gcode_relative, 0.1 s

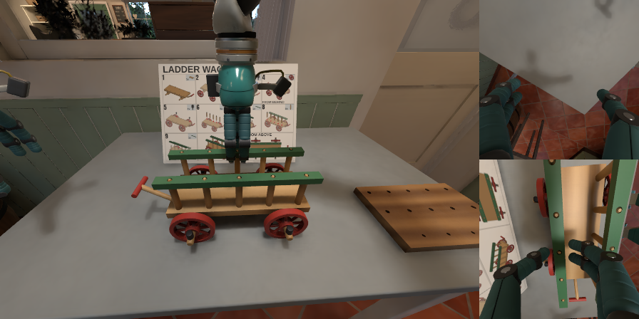R 468 -13 882, -1 1 -100, -100 2 1, 28, tips 0 -23 145, 12 22 147, -12 22 146. L 439 379 881, 1 0 -100, -85 -53 0, 118, tips 0 69 145, 12 -67 147, -12 -67 147. Base. Head -3 36. Camera 196 -4 1050, 81 -4 -58, -5 -100 0

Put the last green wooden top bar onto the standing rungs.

T1 G91 G1 X-0.2 Y-1.5 Z9.5 A0.2 B0.0 C-0.2 S52.4
T1 M100 (thumb) 0.0 -6.3 0.1
T1 M100 (index) 0.0 6.5 0.0
T1 M100 (middle) 0.0 6.3 0.0
T2 G91 G1 X0.0 Y0.0 Z0.0 A0.0 B0.0 C0.0 S118.4
